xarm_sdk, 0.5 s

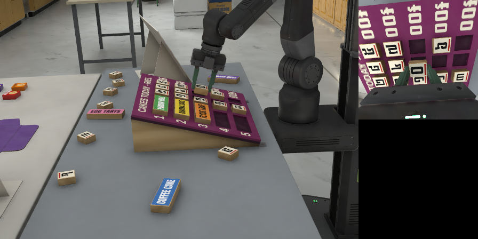R 417 99 915, 26 0 -97, -97 -1 -26, 45. Base. Camera 461 1640 1424, 2 -93 -38, -100 0 -5
arm.set_servo_cartesian([417.0, 98.7, 915.3, -164.9, -0.4, -89.2])
arm.set_gripper_position(347)
base.move(0.0, 0.0, 0.0)

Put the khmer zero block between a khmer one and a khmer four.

arm.set_servo_cartesian([417.7, 97.1, 915.0, -164.9, -0.4, -89.3])
arm.set_gripper_position(262)
